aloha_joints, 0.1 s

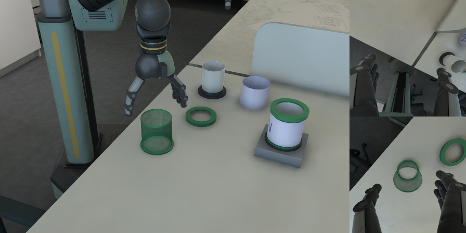R joints 30 132 -42 122 -66 27 75, 258 -568 126, -1 0 -100, 89 45 -1, 120, tips 0 -69 145, 23 68 146, 0 68 147, -23 68 147. L joints 136 1 -111 88 -71 47 -94, 483 -47 235, 0 0 -100, 0 -100 0, 126, tips 0 76 145, 23 -74 147, 0 -74 147, -23 -74 147. Torso joints 555. Camera 306 -1345 622, 0 82 -57, 100 0 0
[2.373, 0.012, -1.946, 1.535, -1.243, 0.814, -1.636, 1.00, 0.000, 0.076, 0.145, 0.023, -0.074, 0.147, 0.000, -0.074, 0.147, -0.023, -0.074, 0.147, 0.521, 2.301, -0.739, 2.133, -1.153, 0.469, 1.317, 0.95, 0.000, -0.069, 0.145, 0.023, 0.068, 0.146, 0.000, 0.068, 0.147, -0.023, 0.068, 0.147, 0.555]

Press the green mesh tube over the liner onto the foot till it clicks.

[2.373, 0.010, -1.946, 1.534, -1.243, 0.815, -1.636, 1.00, 0.000, 0.076, 0.145, 0.023, -0.074, 0.147, 0.000, -0.074, 0.147, -0.023, -0.074, 0.147, 0.521, 2.287, -0.757, 2.135, -1.142, 0.447, 1.322, 0.90, 0.000, -0.064, 0.145, 0.023, 0.062, 0.146, 0.000, 0.064, 0.147, -0.023, 0.062, 0.147, 0.555]
